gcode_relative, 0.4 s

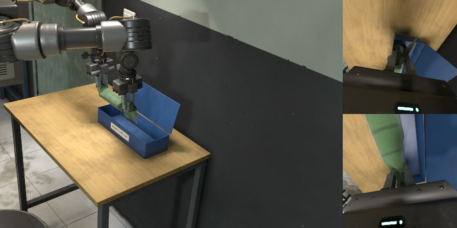R 518 -230 168, 8 1 -100, 99 9 8, 21. L 499 -45 168, 9 -13 -99, 99 8 8, 21. Base. Camera -240 -1473 934, 55 69 -48, 81 -57 10

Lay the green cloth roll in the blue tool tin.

T1 G91 G1 X17.8 Y-41.6 Z-45.2 A-0.4 B-0.5 C0.4 S11.6
T2 G91 G1 X16.1 Y-42.0 Z-46.5 A-0.1 B-0.3 C0.5 S12.1
